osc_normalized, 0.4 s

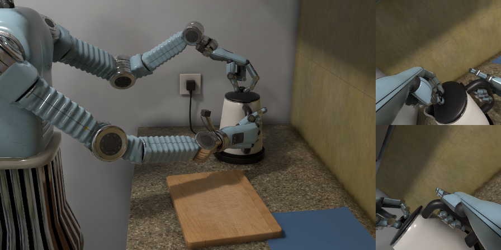R 687 159 155, 4 100 0, 100 -4 0, 0, tips 66 133 67, 23 76 80, 6 76 80, -12 71 74, -31 76 77. L 680 239 238, 0 -13 -99, -100 0 0, 10, tips 16 -76 125, 25 -102 127, 7 -102 127, -9 -62 63, -21 -61 55. Camera 396 -1127 635, 7 93 -36, 100 -7 0

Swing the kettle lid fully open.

[0.000, -0.001, 0.000, 0.000, 0.000, 0.000, 1.00, 0.000, 0.000, 0.000, 0.000, -0.006, -0.004, 0.000, -0.006, -0.005, 0.000, -0.002, -0.007, 0.000, 0.000, 0.000, 0.001, -0.025, 0.059, 0.151, -0.003, 0.000, 1.00, 0.000, 0.000, 0.000, 0.000, 0.000, 0.000, 0.000, 0.000, 0.000, 0.002, -0.001, -0.008, -0.005, -0.008, -0.015]
